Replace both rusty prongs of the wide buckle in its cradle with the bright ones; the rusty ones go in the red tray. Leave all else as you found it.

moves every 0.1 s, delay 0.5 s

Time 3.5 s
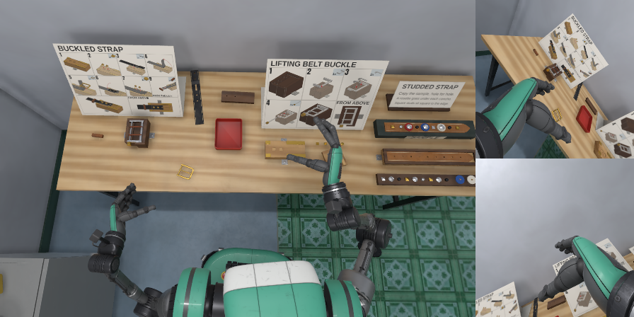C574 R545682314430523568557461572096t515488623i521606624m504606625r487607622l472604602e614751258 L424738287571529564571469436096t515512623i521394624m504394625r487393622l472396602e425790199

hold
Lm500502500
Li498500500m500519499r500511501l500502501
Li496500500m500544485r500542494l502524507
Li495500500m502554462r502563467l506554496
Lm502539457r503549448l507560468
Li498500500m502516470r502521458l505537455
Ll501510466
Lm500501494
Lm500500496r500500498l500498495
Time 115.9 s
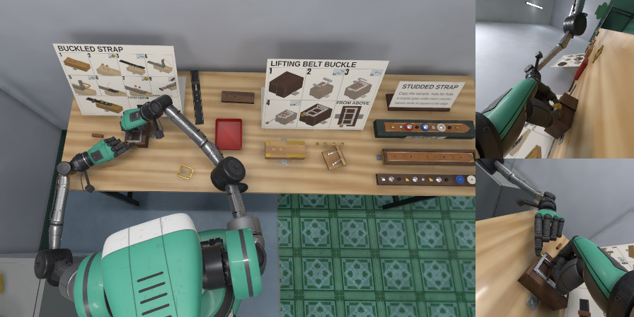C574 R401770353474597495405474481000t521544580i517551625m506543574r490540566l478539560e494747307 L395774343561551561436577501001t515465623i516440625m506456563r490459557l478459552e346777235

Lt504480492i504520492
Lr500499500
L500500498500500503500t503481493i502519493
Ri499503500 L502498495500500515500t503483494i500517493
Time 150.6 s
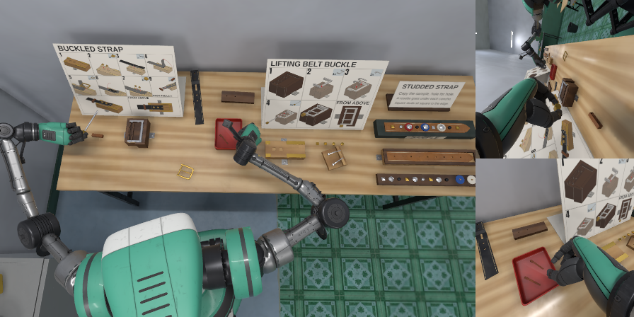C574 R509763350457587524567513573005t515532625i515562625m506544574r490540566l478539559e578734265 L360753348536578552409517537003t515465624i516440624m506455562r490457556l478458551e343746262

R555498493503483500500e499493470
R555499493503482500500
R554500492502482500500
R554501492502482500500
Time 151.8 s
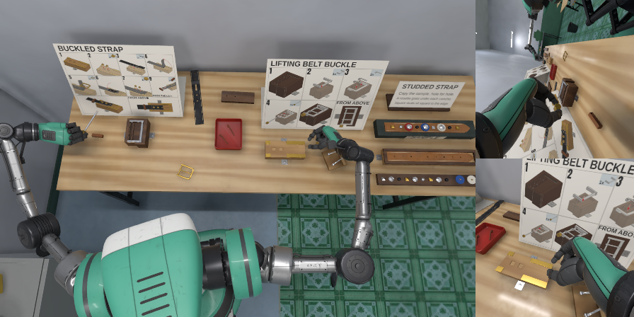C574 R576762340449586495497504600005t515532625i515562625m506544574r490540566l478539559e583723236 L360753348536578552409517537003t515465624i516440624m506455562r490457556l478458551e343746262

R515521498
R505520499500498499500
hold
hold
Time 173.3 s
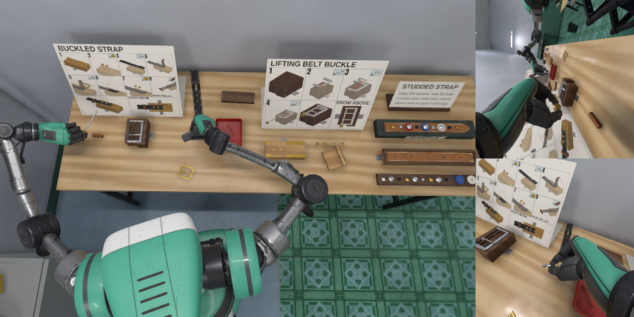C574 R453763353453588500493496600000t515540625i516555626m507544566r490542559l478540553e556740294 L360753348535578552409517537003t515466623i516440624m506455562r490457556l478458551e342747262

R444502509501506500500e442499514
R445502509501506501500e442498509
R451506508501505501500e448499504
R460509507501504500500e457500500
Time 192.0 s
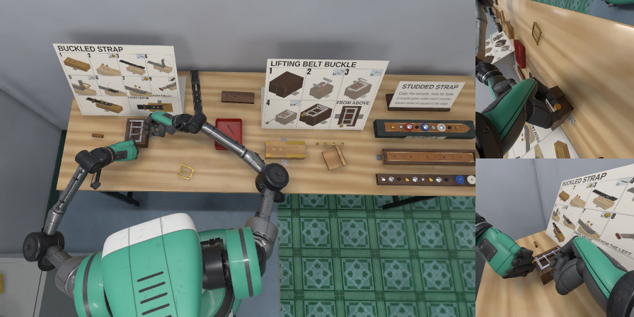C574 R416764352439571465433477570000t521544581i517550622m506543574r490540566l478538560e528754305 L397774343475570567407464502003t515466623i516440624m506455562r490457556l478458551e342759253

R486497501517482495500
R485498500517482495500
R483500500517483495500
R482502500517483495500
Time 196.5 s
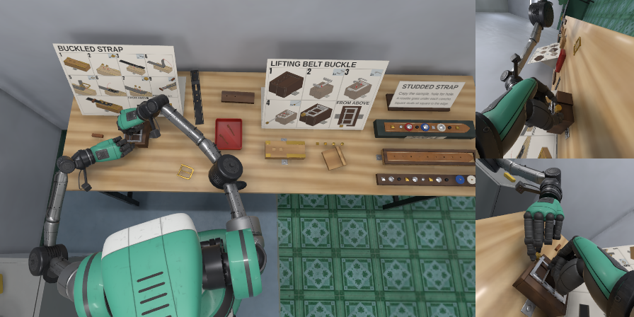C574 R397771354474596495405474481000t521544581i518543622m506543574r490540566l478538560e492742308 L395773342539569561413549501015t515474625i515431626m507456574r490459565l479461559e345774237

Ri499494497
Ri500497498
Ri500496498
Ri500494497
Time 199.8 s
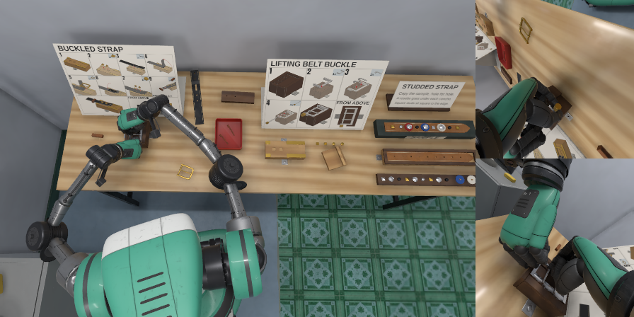C574 R398771354474597495405474481000t521544581i518544623m506543574r490540566l478538560e492742308 L397774344454563563419441501005t515467625i515439625m506456574r490460566l479461559e346755262

L500500501t500499500
Li501504499
Ri500497498 Lt501496499i501506498
Lt501489496i501512496m500500497r500500497l500499498
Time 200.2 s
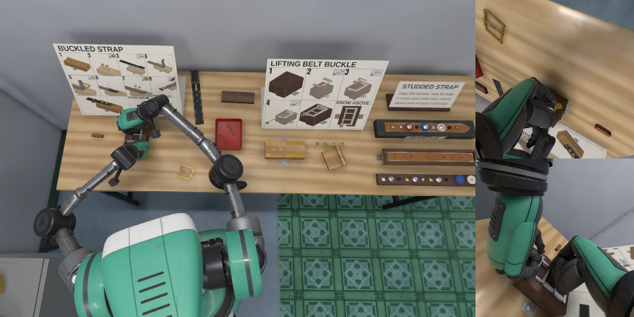C574 R397771354474597495405474481000t521544581i518542622m506543574r490540566l478538560e492742308 L397774343441551563435424501004t515466624i515438626m506456574r490460566l479461559e350754268

Lt501489497i501511497m500500498r500500498l500500498
Lt500497499i501503499m500501500r500500499l500501500
Ri500496498 Lt500502500i500499500m500500502r500500502l500500501
Lt500503500i500498500
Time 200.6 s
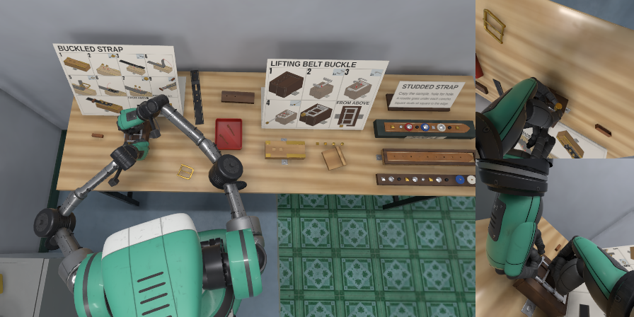C574 R398771354474596495405474481000t521544581i518543622m506543574r490540566l478538560e492742308 L397774344441551563434425501004t515466624i516439625m506456574r490460566l479461559e350754268

Ri501495498 Lt500503500i500498500l500500501
Lt500503500i500497500
Ri501494497 Lt500505500i500495500
Ri501494497 Lt500505500
Lt500504501
Ri501494497 Li499499500l501500500
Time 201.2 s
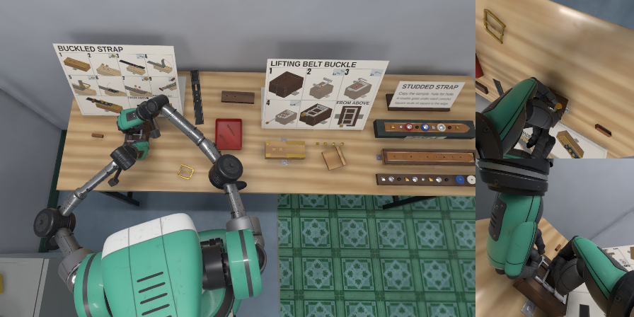C574 R397771354474596495405474481000t521544581i518543622m506543574r490540566l478538560e492742308 L397774344442552563434425501006t515468624i516437625m507456574r490460566l478461559e350754268

L500500500500500497500i499499500
Ri501493497 L499499499499500484500
L498497498499500469500
Ri501493496 L495496498499500461500m500501500
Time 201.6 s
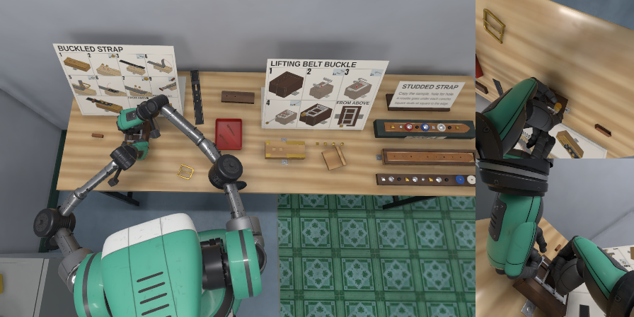C574 R397771354474596495405474481000t521544581i518542622m506543574r490540566l478538560e492742308 L397774344441552563434425501015t515474624i516433625m507456574r490460566l478461559e350754268

L494496499499500459500i499497501
Ri500493496 L494497499499500459500
Ri502493497 L494499500499500459500
L494500501500500459500i499497500
L493501502500500459500
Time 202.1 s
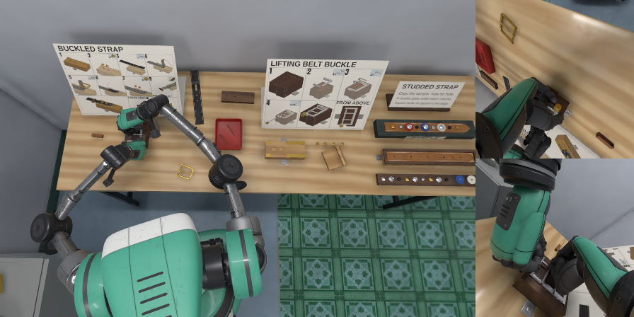C574 R397770354474596495405474481000t521544581i521541622m506543574r490540566l478538560e492742308 L397774343458567562416446501014t515474625i516435625m507456574r490460566l479461559e344756258

L493503503499499459500
L494505503499499459500i500501500
Ri502494497 L495506503499500459500
L496506503500500461500e529537494
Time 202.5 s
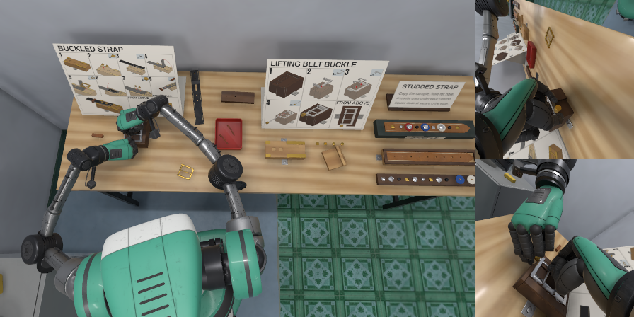C574 R397770353474596495405474481000t521544581i519540622m506543574r490540566l478538560e492742308 L396773342508579561400509502014t515474625i515433625m507457574r490460566l479461559e339762243

Ri501495497 L498505502500500475500e520524497
L500502501500500490500
Ri500496498
Ri500497499
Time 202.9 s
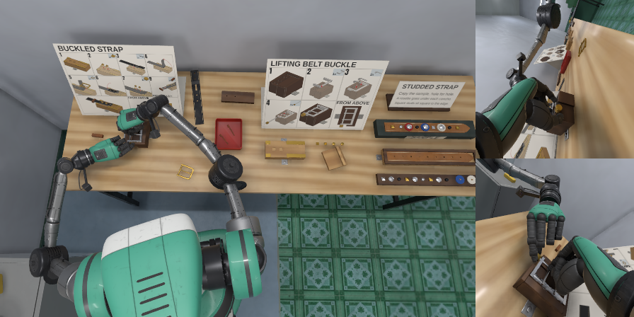C574 R397770354474596495405474481000t521543581i518540622m506543574r490540566l478538560e492742308 L395773343545565561417556501015t515474625i515431626m507457574r490460566l479461559e345775236

Ri500496498 L501501500
Ri500497498
Ri500497498
Ri500497499 L501501500
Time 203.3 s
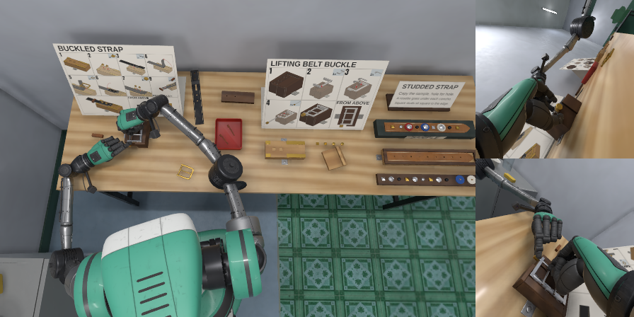C574 R397770354474596495405474481000t521544581i519541622m506543574r490540566l478538560e492742308 L394774343562549561437578501015t515474625i515432626m507457574r490460566l479461559e350781236

hold
hold
Ri500498498
hold
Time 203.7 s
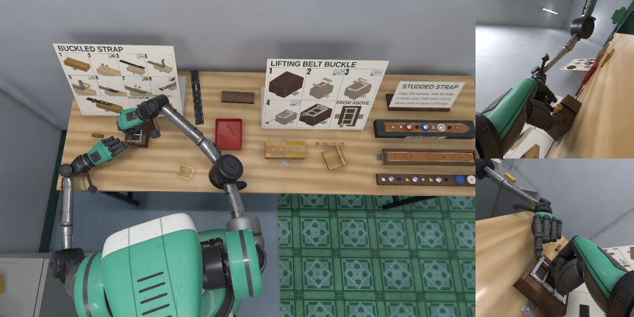C574 R397770354474596495405474481000t521544581i518542622m506543574r490540566l478538560e492742308 L394774343562549561437578501015t515474625i515432626m507457574r490460566l479461559e350781236

Ri498500499 L500500501t500494500i500506500
Ri498501500 L500500502
Lt500494500i501506500
Ri498501500 Lt501493498i501507498
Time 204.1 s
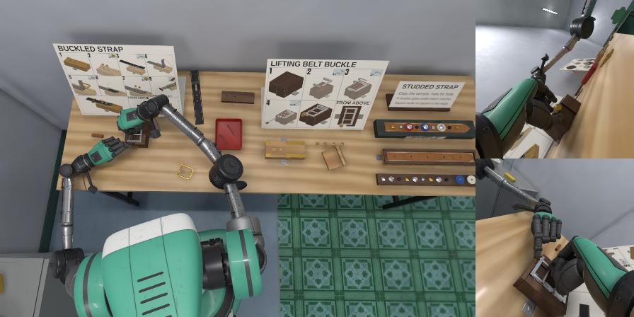C574 R398770354474597495405474481000t521543581i518542622m506543574r490540566l478538560e492742308 L395774343562549561437578501015t515474625i515432626m507457574r490460566l479461559e350781236

Lt502482494i503518494m500500498r500500498l500499498
Ri498500500 Lt500499500i500501500m499500500r500501500l500500501
Ri500496499 L500499500500500509500t500496499i501505499l500500501
Ri499498500 L502497500500500524500t501487495i502513495m500500498r500500498l500500498
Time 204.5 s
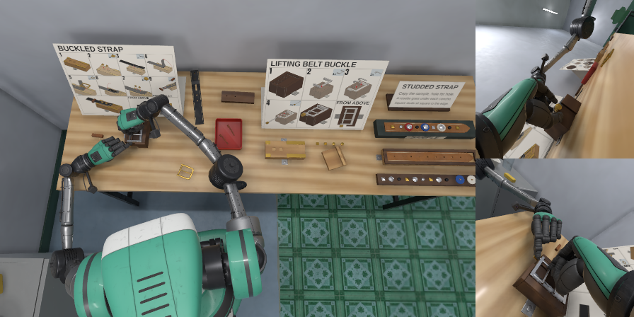C574 R398771354474597495405474481000t521544581i518544622m506543574r490540566l478538560e492742308 L395774344562549561437578501007t515469625i515437626m507457574r490460566l479461559e351781236

Ri500496498 L505496500501500536500t502482494i503518493m500500497r500500497l501500497
Ri500495497 L506496500501500540500t501487496i502514495m500500497r500500497
L506497499500500541500t502486496i503515495m500500497r500500497l501499498
L506498499500500541500m500500497r500500497l501500498
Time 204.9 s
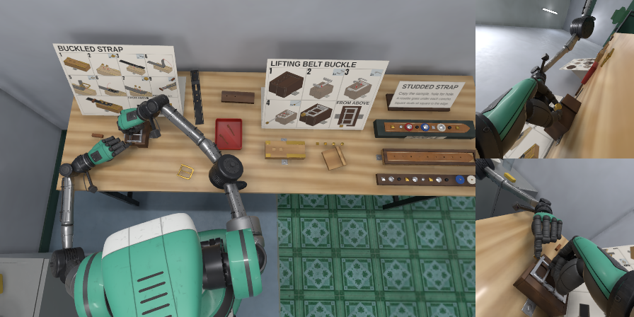C574 R398771354474597495405474481000t521544581i518544622m506543574r490540566l478538560e493743308 L395774344562550561437577501003t515467624i516439625m506457573r490460565l479461559e350780236

R502503501 L507500500501500541500t501487496i502513496m500500497r500500497l500500498
L507501500501500541500t501490497i501511496m500500497r500500497l500500498
Ri501494498 L507502500500500541500t501495499i501507498m500500497l500500498
L507503501500500541500t501497499i501504499r500499499l500499498
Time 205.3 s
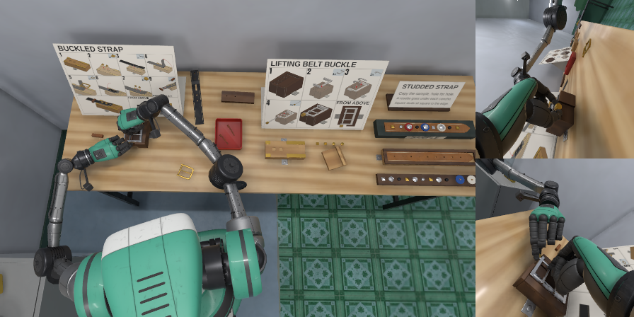C574 R397771354474597495405474481000t521544581i518543622m506543574r490540566l478538560e492742308 L395773344531573561407538501002t515465624i516440625m506457570r490460563l479461557e340766240

Ri502493497 L506504501501500541500t501498499i500503499m500499499r499498500l500499500
L505504501501500541500m500499501
Ri500492496 L504502501501500532500t501496499m500500502r500499501l500500502
Ri498496498 L503500501500500517500t501492498i501507498l500500501
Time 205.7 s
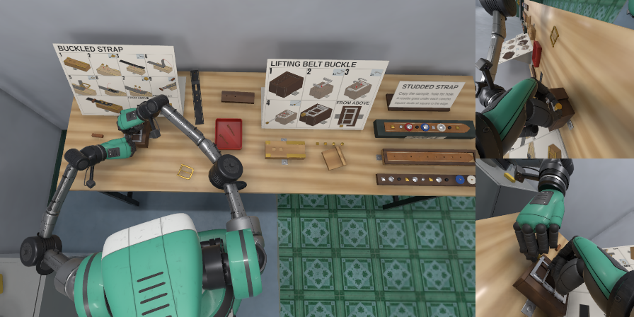C574 R398771354474597495405474481000t521544581i518543622m506543574r490540566l478538560e492742308 L396773343480576562404473501002t515466624i516440625m506456566r491460559l479460553e341757252

Ri499494497 Lt501487496i502512496m501500500
Ri500496497 L500500500500500500500t501484495i503516494m500499498r500499498l500499498
Ri502494497 Lt501485495
Ri501496498 Lt501487496m500499498r499499498l500499498
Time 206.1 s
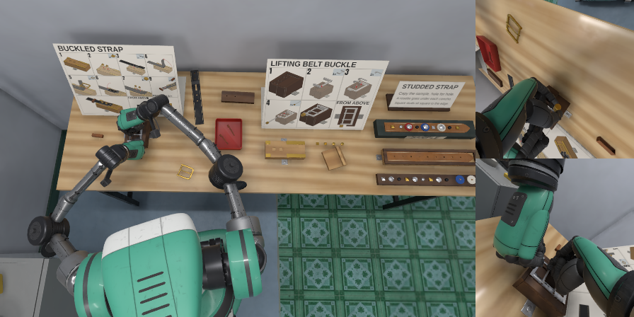C574 R397771354474597495405474481000t521544581i522540621m506543574r490540566l478538560e492743308 L397774343446556562428430501004t515467624i516440625m506456566r490459559l479459553e349754266

Ri500498499 Lt501493498i501508498m500500499l501500500
Ri501497498 L501501501t500499500i499500500m500501501r500501501l500501501
Ri500498499 Lt500501500i500499500
Ri499499500 Lt500501500i500498500
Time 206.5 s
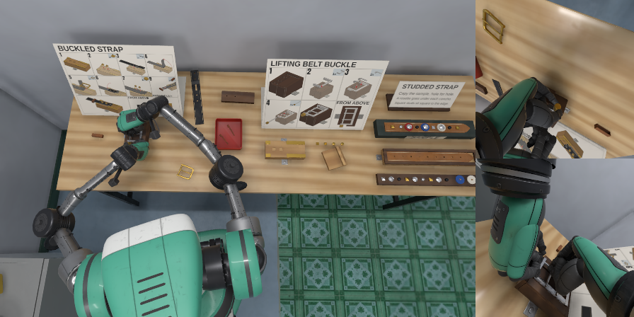C574 R397771353475597494405474481000t521543581i519538620m506543574r490540566l478538560e493743308 L397774343441551563435424500003t515465624i516440625m507455565r490458558l478459553e350753268

Ri499500500 Lt500502500i500498500
Ri500498499 Lt500502500i500497500
Ri499500499 Lt500506500i500496500m500500502r500500502l501500502
Ri498500499 Li500496500m500502504r500500504
Ri498500499 Li499497500m500502504l501502503
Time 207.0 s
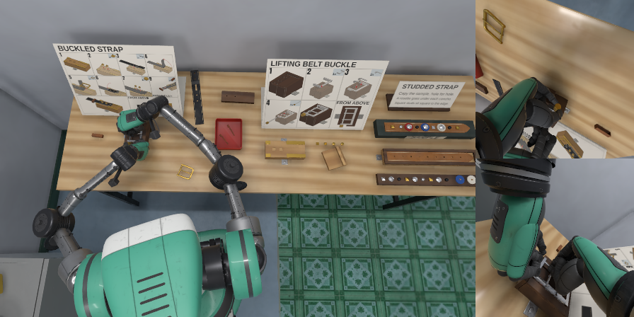C574 R397771353475597494405474481000t521543581i519538621m506543574r490540566l478538560e493743308 L397774343441551563434424500005t515468624i516438625m507456566r490459558l478459553e350753268

Ri496505502 Lm500501504r500500503l501502503
L499500501499500491500
L497498500499500476500m500500502r500500502l500500502
L494497499499500464500m500499502r500500502
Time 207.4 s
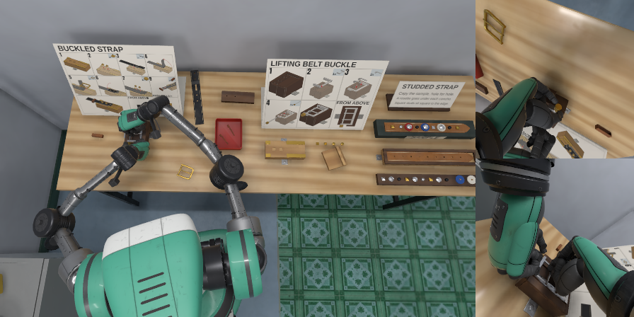C574 R398771353475597494405474481000t521543581i519540621m506543574r490540566l478538560e493743308 L398774343441551563434424501011t515472624i516435625m507456567r490459560l478460554e350753268

L493497499499500459500l500500501
Ri496505501 L493498499499500459500r500501501l500500501e479506459
L493498500499500459500m499499502r500501501
L492500501499500459500
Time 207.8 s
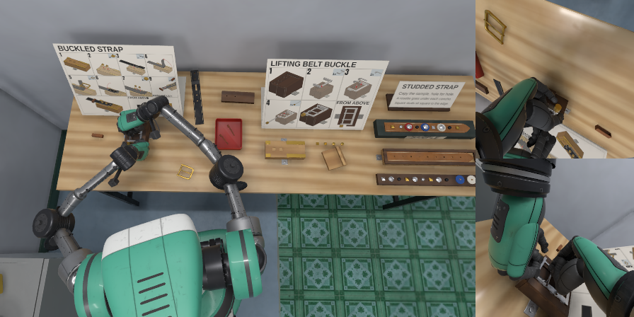C574 R398771353475597494405474481000t521544581i518541622m506543574r490540566l478538560e493743308 L397774343446557562428430501013t515474624i515433625m507458571r490459563l479462557e347754264

Ri496505502 L492502502499500458500
L493503503499500458500
Ri496504502 L493504504500499459500
Ri497503501 L493506504500499459500
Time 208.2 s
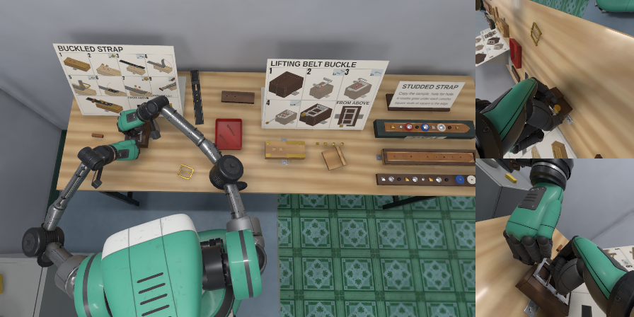C574 R398771353475597494405474481000t521544581i518542621m506543574r490540566l478538560e493743308 L396773342490578561401487502014t515474624i515432625m507457573r490460565l479461559e339757248

Ri497502501 L494507504499500459500
Ri498502500 L496506504499500467500
Ri498501501 L499504503500500483500
Ri498502501
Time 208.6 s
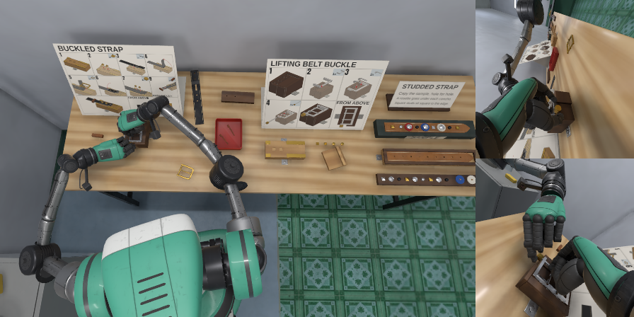C574 R398771353475597494405474481000t521544581i518542621m506543574r490540566l478538560e493743308 L395773342530573561407537502015t515474624i515432625m506457574r490460566l479461559e340767237

Ri498502501 L501501501
hold
hold
hold
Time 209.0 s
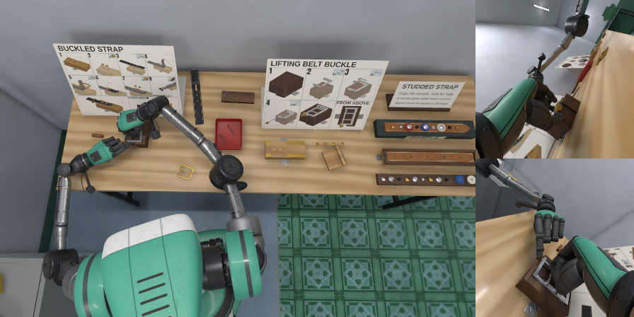C574 R398771353475597494405474481000t521544581i519541621m506543574r490540566l478538560e493743308 L394774343561550561436577500015t515474624i515432625m506457574r490460566l479461559e349780235

Ri497503501 L500501502
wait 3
Ri497503501 L500501502t500495500i500505500
L500501503
Lt500495500i501506500
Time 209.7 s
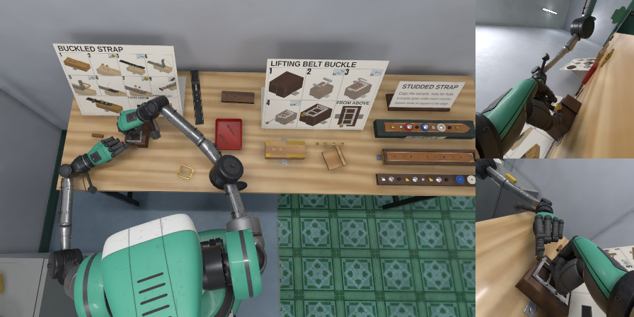C574 R398771353475597494405474481000t521544581i519541621m506543574r490540566l478538560e493743308 L394774343562549561437578501015t515474624i515432625m506457574r490460566l479461559e349780235

L500501502t500498500i500503500
Lt501489497i502512496m500500499r500500499
L500501502500500502500t502474490i504526489m500500497r500500497l501499498
L502499502500500516500t504465483i507535481
Ri498502501 L504497501500501531500t503470485i504532483m500500497r500500497l501499497e474466505
L506497500500501540500t503471486i502531484m500500497r500500497
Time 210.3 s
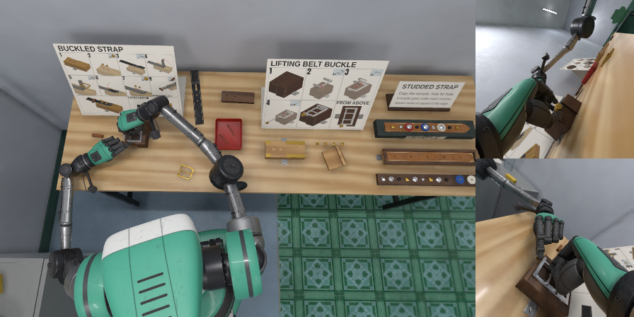C574 R398771353475597494405474481000t521544581i518541621m506543574r490540566l478538560e493743308 L394774344562549561437578501007t515469624i516437626m506456575r490460566l479461559e349780236

L506498500500500541500t503473488i504527487m500500497r500500497l500500498
L506499500500500541500t503477490i504523489m500500497r500500497l500500498
L506500501500500541500t503482493i503519492m500500497r500500497l500500498
Ri497503501 L506501501501500541500t502486495i502515495m500500497l500499498
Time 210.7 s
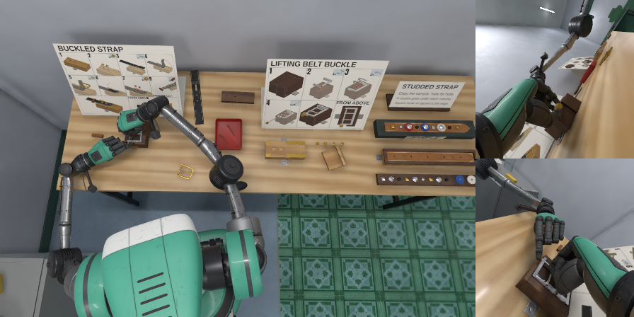C574 R398771353475597494405474481000t521544581i519540621m506543574r490540566l478538560e493743308 L395774344554558561427568501001t516464623i518441625m506456572r490460563l479460557e344774237

L506502502501500541500t502488496i502512496m500500497r500499498l500499498
Ri497504501 L506503502500500541500t501490497i501510497m500500497l500499498
L506504502500500541500t501494498i501506498
L505505502501500540500t501495499i501504499m500499499r499499499l500499499
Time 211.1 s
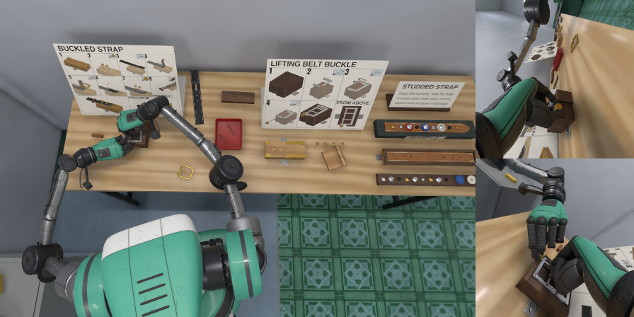C574 R398771352475597494405474481000t521544581i518541621m506543574r490540566l478538560e493743308 L396773343508579561400509502002t516465624i516441624m506456567r490460559l479460554e338759244

L505504502501500538500t501491497i501507498
Ri498502501 L503502502501500525500t502486495i502511496r499498499
Lt501482494i502515495
Ri498501501 L500501502500500501500t501480493i503518493m500500499
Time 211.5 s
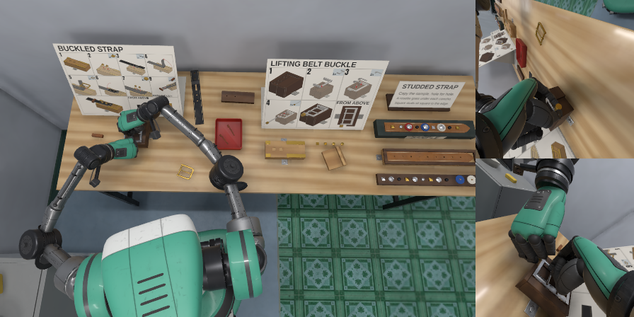C574 R398771352475597494405474481000t521544581i518541621m506543574r490540566l478538560e493743308 L397774343469572562409459502003t516466624i516441625m506456564r491459557l478459552e343754258

Ri498501500 Lt501478491i503520491
Li504520492
Lt501485495i503515495
Ri498502501 Lt500495499i501505499
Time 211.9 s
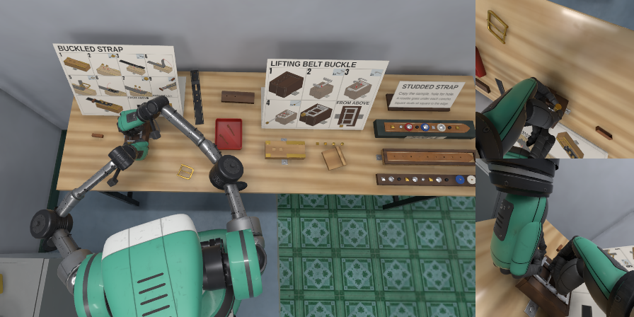C574 R398771353475597494405474481000t521544581i518541621m506543574r490540566l478538560e493743308 L397774344441551563435424501003t517466624i516441625m506455564r490458556l478458551e349752268

Ri498501501 L500501501t500501500i499500500
Lt500501500i499499500
Lt500501500i499498500
Lt500502500i499498500
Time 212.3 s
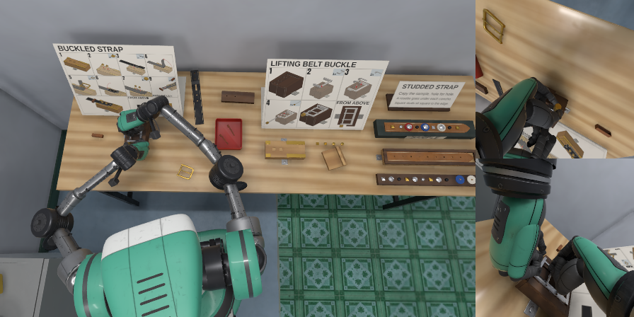C574 R398771353475597494405474481000t521544581i519541621m506543574r490540566l478538560e493743308 L397774344441551563434425501002t517466624i517441625m506455563r490457556l478458551e349752268

Lt499505500i499495500m500500502r500501501l500501501
Ri498502500 Lt499505500m500500504r500500503l500500503
Ri498503501 Li500496500m500503506r500501504l500501504
Li499497500m500501507r500502507l501503504
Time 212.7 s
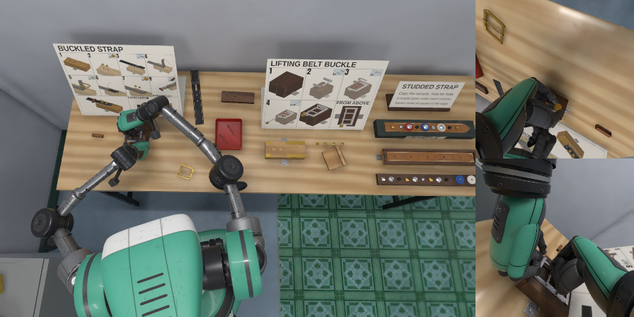C574 R398771353475597494405474481000t521544581i519540621m506543574r490540566l478538560e493743308 L397774344441551563434425501006t517468624i516439625m506455563r490457556l478458551e349752268

L500501501500500497500i499497500l501502504
L498499500499500484500i499497500m500499504r500501505l501501504
L496497500499500469500t499501500r500500502l501500502
L494497500499500461500i499496501m500500502r500500501l500500502
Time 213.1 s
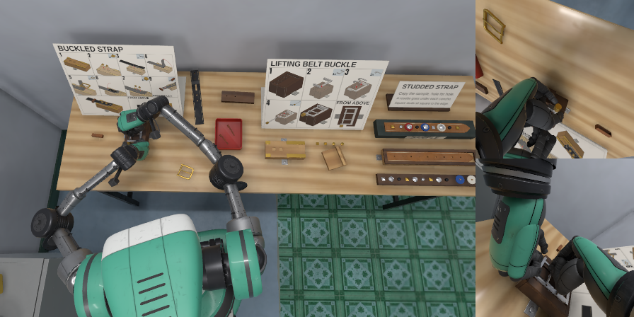C574 R398771353475597494405474481000t521544581i519541621m506543574r490540566l478538560e493743308 L397774344441551563434425501012t516473624i515435625m506456567r490458559l478459554e349752268

L494498499499500458500m500500502l500500501
L494498499499500458500
L493498501499500459500i499496501
Ri498503501 L493500502499500459500
